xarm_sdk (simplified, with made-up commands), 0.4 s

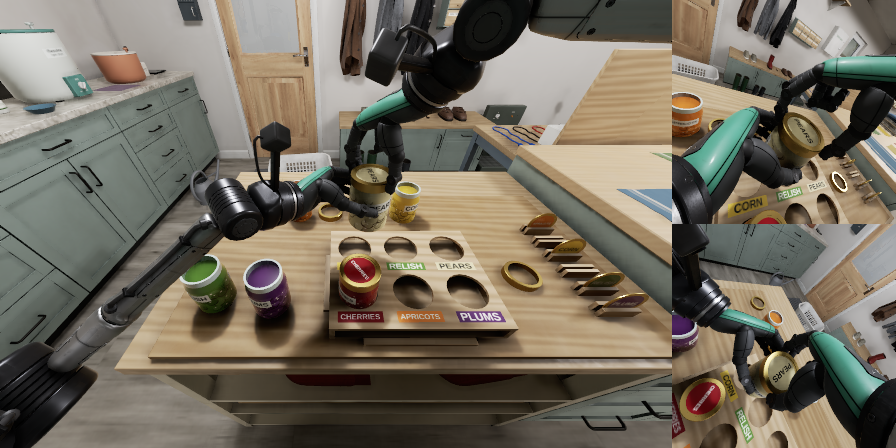R 509 -60 248, 1 -2 -100, 81 58 -1, 66, tips 16 7 124, 24 88 125, 6 88 125, -10 42 56, -22 41 51. L 509 -56 202, 2 -92 -39, -100 -1 -3, 65, tips 16 -8 124, 21 -88 125, 4 -88 125, -13 -86 121, -28 -84 109. Base. Head 0 30. Camera 179 0 434, 75 0 -67, 0 -100 0
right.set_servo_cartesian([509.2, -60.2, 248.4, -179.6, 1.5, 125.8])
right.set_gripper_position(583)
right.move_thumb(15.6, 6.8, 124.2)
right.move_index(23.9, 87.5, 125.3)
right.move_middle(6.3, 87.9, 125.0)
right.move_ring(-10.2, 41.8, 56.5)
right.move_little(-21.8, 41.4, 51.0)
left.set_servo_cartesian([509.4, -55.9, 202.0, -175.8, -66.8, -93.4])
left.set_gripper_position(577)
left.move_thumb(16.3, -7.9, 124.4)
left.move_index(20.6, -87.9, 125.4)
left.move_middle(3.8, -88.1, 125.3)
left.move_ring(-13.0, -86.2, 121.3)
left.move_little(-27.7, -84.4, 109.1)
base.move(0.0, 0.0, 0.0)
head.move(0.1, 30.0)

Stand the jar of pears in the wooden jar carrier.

right.set_servo_cartesian([510.0, -57.9, 249.1, -180.6, 1.2, 79.7])
right.set_gripper_position(454)
right.move_thumb(15.6, 22.6, 123.1)
right.move_index(22.9, 79.0, 125.3)
right.move_middle(6.3, 79.4, 124.0)
right.move_ring(-10.6, 41.6, 56.8)
right.move_little(-21.5, 41.4, 50.8)
left.set_servo_cartesian([509.2, -55.2, 202.4, -175.7, -66.7, -93.4])
left.set_gripper_position(444)
left.move_thumb(18.1, -40.5, 118.5)
left.move_index(20.3, -70.0, 124.4)
left.move_middle(3.9, -78.3, 124.1)
left.move_ring(-11.8, -82.1, 121.7)
